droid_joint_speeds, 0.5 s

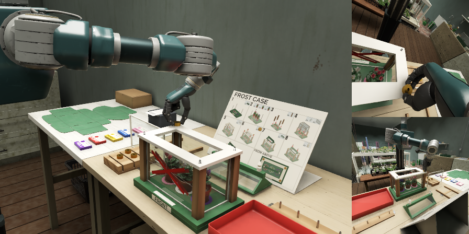R joints 84 22 -98 64 -56 89 70, 535 -35 214, 1 0 -100, -85 53 -1, 18, tips 16 30 124, 23 64 125, 6 62 124, -10 42 56, -22 42 51. Torso joints 855. Base. Camera -129 -849 565, 60 74 -30, 78 -63 1

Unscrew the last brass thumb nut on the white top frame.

[0.12, -0.43, -0.26, -0.08, -0.59, 0.63, -1.71, 0.97, 0.000, 0.000, 0.000, 0.000, 0.000, 0.000, 0.000, 0.000, 0.000, 0.000, 0.000, 0.000, 0.000, 0.000, 0.000, 0.000, 0.000, 0.000, 0.000]
